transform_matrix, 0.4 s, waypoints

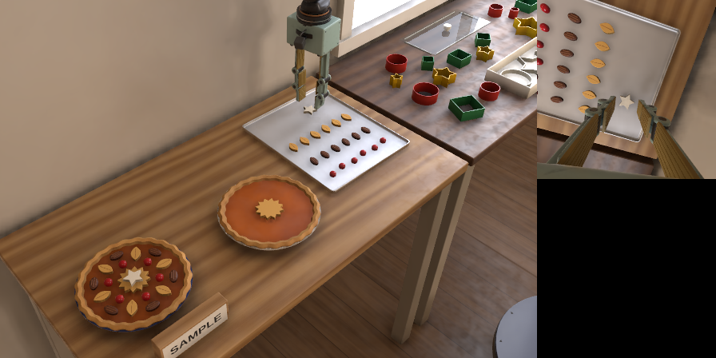R 275 -891 57, 0 0 -100, 15 -99 0, 52. Camera 1292 67 998, -49 -55 -67, -74 67 -1
matrix: 0.988 0.154 0.001 0.275 0.154 -0.988 0.005 -0.891 0.002 -0.004 -1.000 0.057; gripper: 0.052

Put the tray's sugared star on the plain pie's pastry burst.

matrix: 0.987 0.162 -0.002 0.276 0.162 -0.987 0.001 -0.891 -0.002 -0.002 -1.000 0.030
